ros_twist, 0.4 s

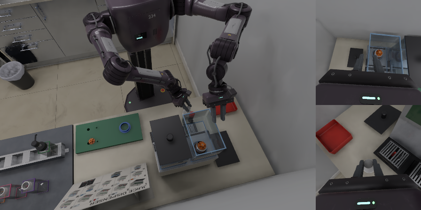R 469 120 106, 47 38 -80, 62 -78 0, 26. L 678 112 387, 61 -9 -79, -15 -99 0, 28. Base. Camera 856 -222 1068, -44 16 -88, 39 92 -2

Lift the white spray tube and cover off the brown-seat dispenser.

right_twist: {linear: {x: 0.000, y: 0.000, z: 0.000}, angular: {x: 0.00, y: 0.00, z: 0.00}}
right_gripper: {position: 0.013}
left_twist: {linear: {x: 0.007, y: -0.003, z: -0.040}, angular: {x: 0.00, y: 0.00, z: -0.01}}
left_gripper: {position: 0.028}
cmd_vel: {linear: {x: 0.000, y: 0.000}, angular: {z: 0.000}}
